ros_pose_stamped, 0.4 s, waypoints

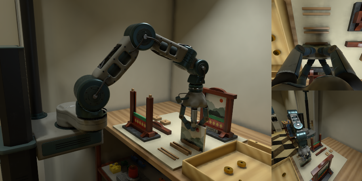R 514 -251 108, 0 0 -100, 71 71 0, 17, tips 0 -18 157, 17 0 158, 0 18 157, -18 0 157. Camera -208 -904 482, 53 82 -22, 84 -54 1
pose: {position: {x: 0.5139, y: -0.2511, z: 0.1084}, orientation: {x: 0.383, y: 0.924, z: 0.000, w: 0.000}}
gripper: {position: 0.0170}
thumb: {thumb_x: 0.0000, thumb_y: -0.0181, thumb_z: 0.1571}
index: {index_x: 0.0173, index_y: 0.0000, index_z: 0.1576}
middle: {middle_x: 0.0000, middle_y: 0.0179, middle_z: 0.1572}
ring: {ring_x: -0.0182, ring_y: 0.0000, ring_z: 0.1570}

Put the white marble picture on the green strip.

pose: {position: {x: 0.5139, y: -0.2513, z: 0.1163}, orientation: {x: 0.384, y: 0.924, z: 0.000, w: 0.000}}
gripper: {position: 0.0000}
thumb: {thumb_x: 0.0000, thumb_y: 0.0048, thumb_z: 0.1434}
index: {index_x: -0.0176, index_y: 0.0000, index_z: 0.1329}
middle: {middle_x: 0.0000, middle_y: -0.0169, middle_z: 0.1337}
ring: {ring_x: 0.0160, ring_y: 0.0000, ring_z: 0.1342}
